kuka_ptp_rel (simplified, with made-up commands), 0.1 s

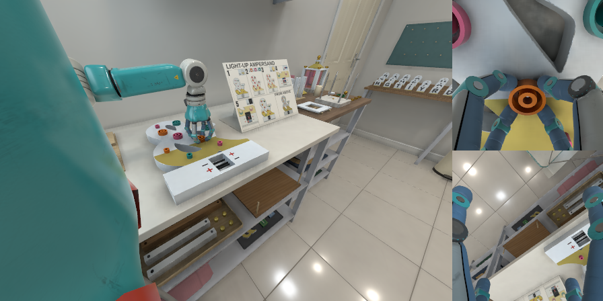R joints 99 16 -53 88 98 -109 5, 351 47 383, 0 0 -100, 0 100 0, 126, tips 0 -73 123, 72 0 123, 0 72 123, -72 0 123. L joints 4 57 -6 99 -123 94 51, 358 508 45, 0 1 -100, 77 63 1, 33, tips 0 22 123, 23 0 123, 0 -24 123, -23 0 123. Torso joints 527. Base. Head 52 34. Camera 131 69 318, 51 65 -57, 78 -62 0

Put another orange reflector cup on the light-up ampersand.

L: PTP_REL {A1 0.05, A2 0.32, A3 0.29, A4 0.34, A5 0.38, A6 0.41, A7 0.14}
L: GRIP(37.9)
L: SET_thumb({thumb_x 0.0, thumb_y 1.6, thumb_z 0.2})
L: SET_index({index_x 2.1, index_y 0.0, index_z 0.3})
L: SET_middle({middle_x 0.0, middle_y -1.6, middle_z 0.3})
L: SET_ring({ring_x -1.6, ring_y 0.0, ring_z 0.3})
